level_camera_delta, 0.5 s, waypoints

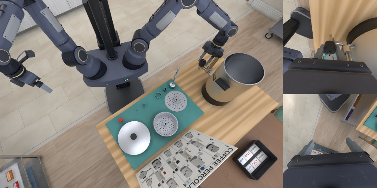R -514 579 304, 0 100 0, 91 0 -41, 110. L 380 751 556, -31 91 -27, 66 0 -75, 39. Base. Camera 872, -3 91 40, 100 3 0

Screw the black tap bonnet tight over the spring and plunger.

R500500499 L500500500500500500511 B500500500
